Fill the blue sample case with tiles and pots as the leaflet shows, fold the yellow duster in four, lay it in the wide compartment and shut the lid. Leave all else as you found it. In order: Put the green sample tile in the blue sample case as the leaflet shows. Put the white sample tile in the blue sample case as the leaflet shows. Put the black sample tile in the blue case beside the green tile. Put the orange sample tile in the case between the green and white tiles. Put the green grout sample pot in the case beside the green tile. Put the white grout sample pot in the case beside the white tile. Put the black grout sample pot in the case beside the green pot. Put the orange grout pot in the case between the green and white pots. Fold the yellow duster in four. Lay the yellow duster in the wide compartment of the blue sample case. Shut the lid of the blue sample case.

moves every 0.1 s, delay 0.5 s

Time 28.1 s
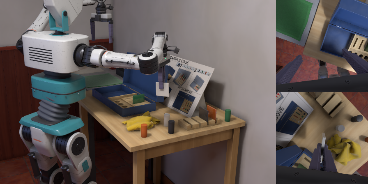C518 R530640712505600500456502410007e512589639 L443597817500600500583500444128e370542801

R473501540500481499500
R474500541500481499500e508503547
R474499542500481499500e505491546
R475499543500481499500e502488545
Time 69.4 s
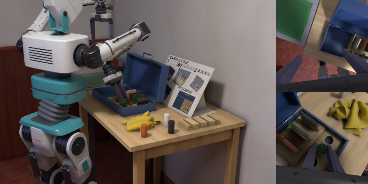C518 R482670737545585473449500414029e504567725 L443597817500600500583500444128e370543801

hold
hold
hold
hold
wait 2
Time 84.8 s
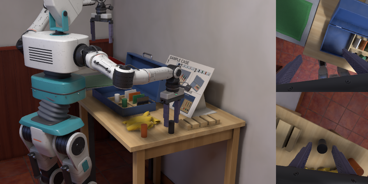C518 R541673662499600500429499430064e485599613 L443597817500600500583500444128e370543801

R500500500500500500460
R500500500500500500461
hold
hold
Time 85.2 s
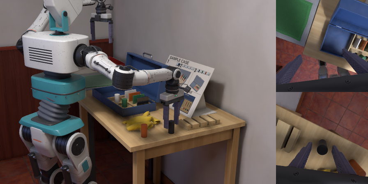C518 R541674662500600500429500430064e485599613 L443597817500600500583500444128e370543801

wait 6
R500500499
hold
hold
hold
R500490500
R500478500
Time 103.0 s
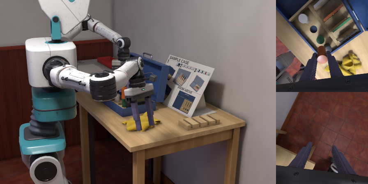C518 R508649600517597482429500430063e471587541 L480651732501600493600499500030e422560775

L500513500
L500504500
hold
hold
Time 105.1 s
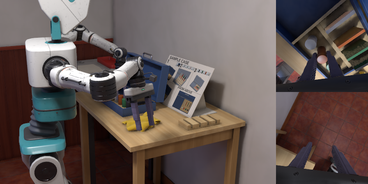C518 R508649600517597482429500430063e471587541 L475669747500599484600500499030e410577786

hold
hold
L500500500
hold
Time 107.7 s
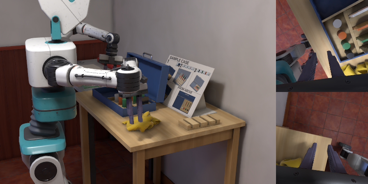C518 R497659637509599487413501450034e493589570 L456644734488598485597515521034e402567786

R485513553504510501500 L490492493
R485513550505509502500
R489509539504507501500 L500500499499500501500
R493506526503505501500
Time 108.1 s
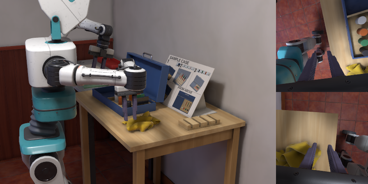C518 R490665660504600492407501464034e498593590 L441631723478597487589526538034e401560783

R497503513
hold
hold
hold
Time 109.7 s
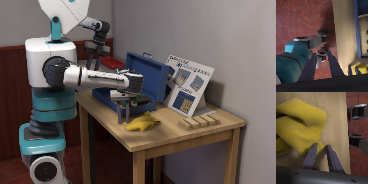C518 R481683691500600500401500483029e495606618 L435626719474596486585530543034e401557782

hold
R499504499
hold
hold
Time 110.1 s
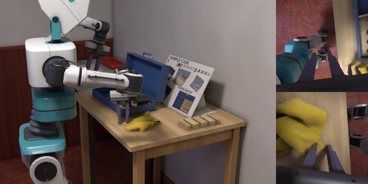C518 R481683692501600500401501483024e495606619 L435626719474596486585530543034e401557782

R499494499500500501540
R499483499
R500475500
R500474500
R500484500
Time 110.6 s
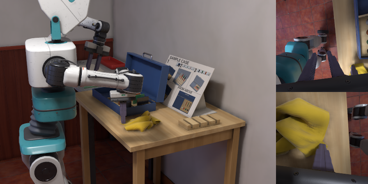C518 R481683692501600500401501483000e495606619 L435626719474596486585530543034e401557782

hold
hold
hold
hold
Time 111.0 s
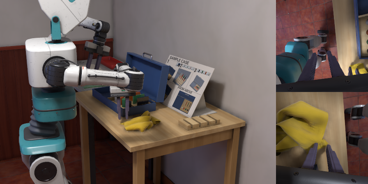C518 R480677692500600500401500483027e495603618 L436626719474595486585530543034e401557782

hold
R499501499500503500491
R498503499500507499500
R497505499500512499500
R496506500500515499500
R496506499500517498500
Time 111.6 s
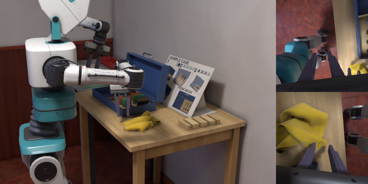C518 R480672692500600500401500483040e495601618 L436626719474596486585530543034e401557782

R496506499500518498500
R496506499500518498500
R496508499500517498500
R497512499500512499500
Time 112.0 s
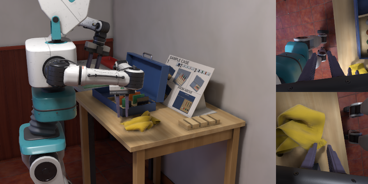C518 R480674691501600500400501493031e495601618 L436626719474596486585530543034e401557782

R498516499500507500500
R499515500500503500500
R500511500
R500506500
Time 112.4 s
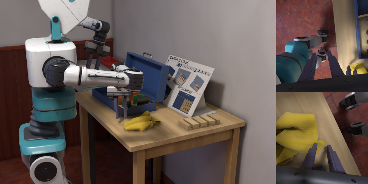C518 R478676691504600499402504520031e495603619 L436626719474596486585530543034e401557782

hold
R500503500500500500469
hold
hold
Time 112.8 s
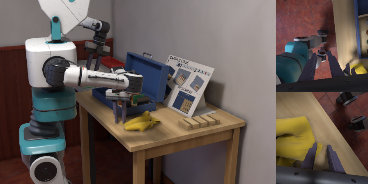C518 R477682690504600498405505532031e494607620 L436626719474596486585530543034e401557782

hold
R499504499
hold
hold
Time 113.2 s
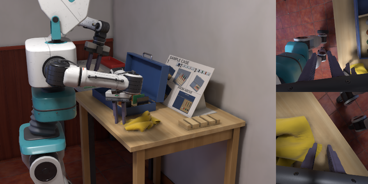C518 R477683691505600498405506532031e494607620 L435626719474596486585530543034e401557782

hold
R500497498499500501540
R501488496499500501540
R504476490500501501540
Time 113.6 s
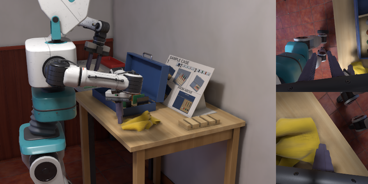C518 R477683691506600499405506532000e494607620 L435626719474596486585530543034e401557782

R507469482501503501540
R511478470501507502540e508486467
R514491463501511503540
R512498468501510503540
R507500478501507503540
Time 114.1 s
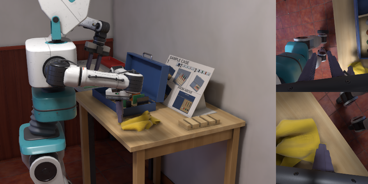C518 R477679690505600498405505532000e494606619 L436626719474595486585530543034e401557782

R504501489500504501526
hold
R500500500499500500500
hold
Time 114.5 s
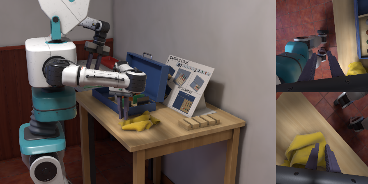C518 R482671678503600500409503542018e498600605 L436626719474596486585530543034e401557782

R500500500500500500524
R500501500500503500500
R500503499500507500500
R499505499500513500500
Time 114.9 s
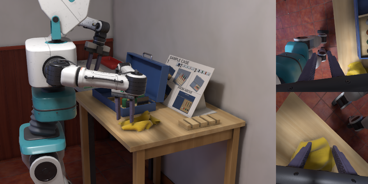C518 R484672672500600500412500548066e498601598 L435626719474595486585530543034e401557782

R498506499500517500500
R497507498500518500500
R497508498500517500500
R499514499500513500500
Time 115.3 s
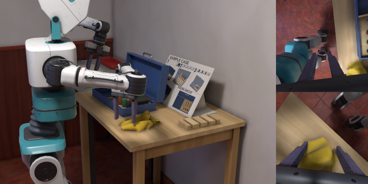C518 R484672672500600500414500551090e498601598 L436626719474596486585530543034e401557782

R500521499500508500500
R499520500
R499515500
R500508500
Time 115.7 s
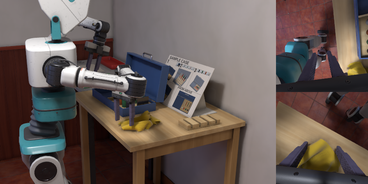C518 R483674672500600500426500568090e497603598 L436626719474596486585530543034e401557782

hold
hold
R501500500500500500460
R500500500500500500460
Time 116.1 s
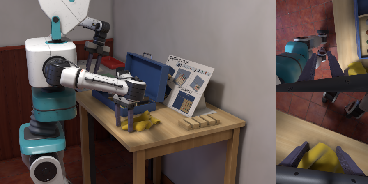C518 R482682671500600500436500577090e497607598 L436626719474596486585530543034e401557782

R500500500500500500460
hold
R500500500500500500460
R500500500500500500490
R500500500500500500490
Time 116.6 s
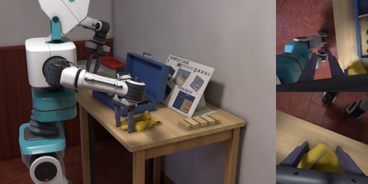C518 R482683671500600500436500577089e496608598 L436626719474596486585530543034e401557782

R500500500500500500490
R500500500500500500490
R500500500500500500490
R500500500500500500490
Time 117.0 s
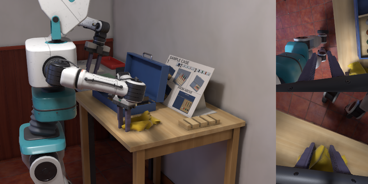C518 R482683671500600500436500577046e496608598 L436626719474596486585530543034e401557782

R500500500500500500490
R500500500500500500490
R500500500500500500490
R500500500500500500490
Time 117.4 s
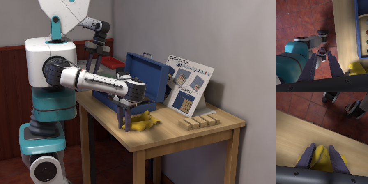C518 R482683671500600500436500577045e496608598 L436626719474596486585530543034e401557782

R500500500500500500490
R500500500500500500490
R500500500500500500490
R500500500500500500493
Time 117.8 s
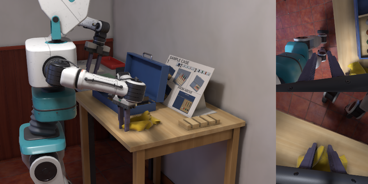C518 R482683671500600500436500577034e496608598 L436626719474596486585530543034e401557782

R500500500500500500493
R500500500500500500495
hold
hold
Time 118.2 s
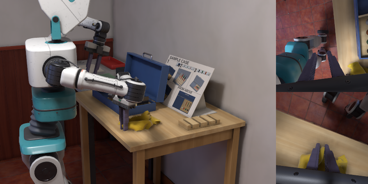C518 R482683671500600500436500577015e496608598 L436626719474596486585530543034e401557782

hold
R500491500500497500500
R499479501500494500500
R498465501500489500500
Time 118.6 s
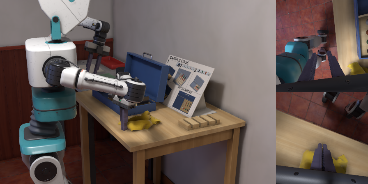C518 R482683671500600500436500577003e496608598 L436626719474596486585530543034e401557782

R497454501500486500500
R497448500500484500500
R497446500499483500500
R497446501499483500500
R496446501499483501500
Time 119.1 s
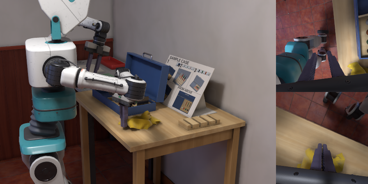C518 R482677672500600500431500573003e497606598 L436626719474595486585530543034e401557782

R495446501500482501500e498467506
R495446501500482500500e496458503
R494446501500482500500e493454501
R493447501500481500500e490455502
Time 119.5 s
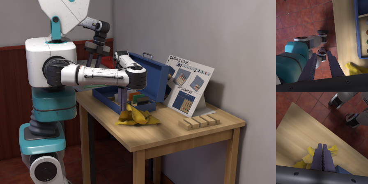C518 R481654672501600500416500554003e498595598 L436626719474595486585530543034e401557782

R493450500499481500500e487457502
R493451500499481500500e485458501
R492452501500481500500e481457500
R491453501500481500500e480461500
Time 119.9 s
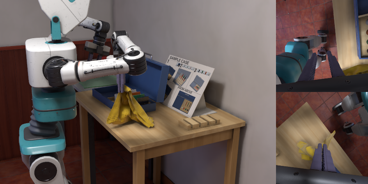C518 R479630672500600500405500530003e497580600 L436626719474596486585530543034e401557782

R491454501500481500500e478464501
R491455501500481500500e476466501
R490456500500481501500e476469502
R487458498500481502500e475471499
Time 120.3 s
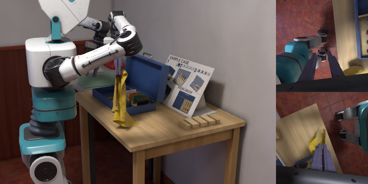C518 R476608672500600500400500501003e492560601 L436626719474595486585530543034e401557782

R475470491503485506500e482480488
R463486484505491511500e495495477
R463511482506496511500
R472532485505499509500
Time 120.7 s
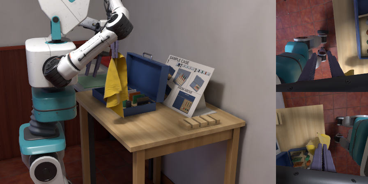C518 R472588673500600500404500473003e482544601 L436626719474595486585530543034e401557782

R486546493504500503500
R500553500503500498500
R508554504503500495500
R514551507503500494500
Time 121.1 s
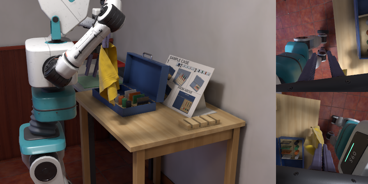C518 R460578668490599505411493455003e475536596 L435626719474596486585530543034e401557782

R525541513502500493500
R537530519502500493500
R545520524501500493500
R549513525501500493500
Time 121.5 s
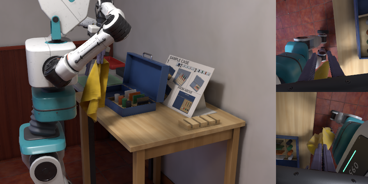C518 R455599666488599510411494455003e481543587 L435626719474596486585530543034e401557782

R550510525501500493500e505506519
R550509525500501493500e503504520
R550509525500501493500e503505523
R550509526501500493500
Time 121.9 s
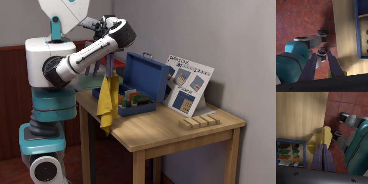C518 R468615672497599513411503455003e486550589 L435626719474596486585530543034e401557782

R551509526501500492500
R551509525501501492500
R550509526501501493500
R549509526501500493500
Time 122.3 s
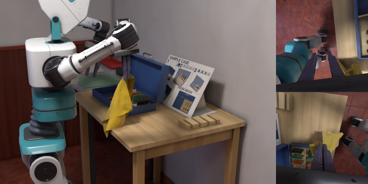C518 R489620683506599513411511455003e489553598 L435626719474596486585530543034e401557782

R549509525500500493500
R546508523500501493500
R536506519501501494500
R525503513
